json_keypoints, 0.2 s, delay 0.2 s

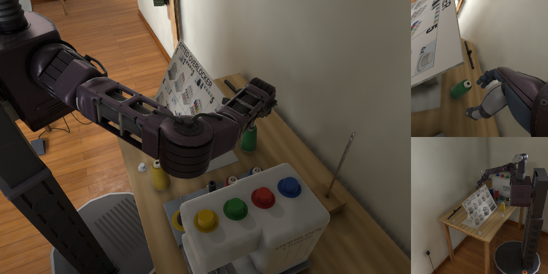R 443 -393 183, 0 1 -100, 91 42 0, 54, tips 13 6 104, 20 73 105, 5 73 105, -9 34 55, -18 33 50. Base. Camera -110 -725 769, 50 48 -72, 68 -74 -2
{"arm": {"points": [442.9, -395.0, 302.9, 409.1, -409.0, 182.7, 476.2, -377.7, 183.0], "thumb": [12.7, 6.0, 104.3], "index": [20.2, 72.6, 105.1], "middle": [5.0, 72.7, 104.9], "ring": [-8.7, 33.9, 55.4], "little": [-18.2, 32.9, 49.7]}, "base": [0.0, 0.0, 0.000]}

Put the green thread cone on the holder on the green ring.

{"arm": {"points": [472.9, -373.5, 306.5, 445.6, -397.4, 186.2, 500.7, -347.3, 186.8], "thumb": [12.8, 6.1, 104.3], "index": [20.2, 73.3, 105.1], "middle": [5.0, 72.9, 105.0], "little": [-17.4, 32.9, 49.0]}, "base": [0.0, 0.1, 0.000]}
